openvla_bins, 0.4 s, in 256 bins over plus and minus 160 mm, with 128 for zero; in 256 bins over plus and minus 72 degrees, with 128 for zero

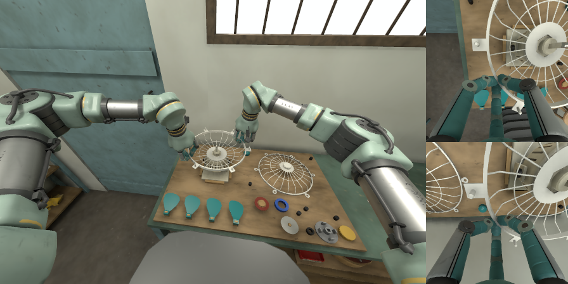R 134 -9 658, -3 60 80, -80 -50 34, 0, tips 0 -7 144, 8 3 146, -4 1 145. L -100 54 582, 10 61 78, 91 -37 17, 0, tips 0 9 146, 3 -4 144, -4 -4 145. Base. Camera 595, 0 -77 -64

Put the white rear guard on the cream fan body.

129 126 125 128 129 129 21 128 128 128 127 128 128 128 128 128 127 125 126 129 128 128 25 128 129 129 128 128 128 128 128 128 128 128 128
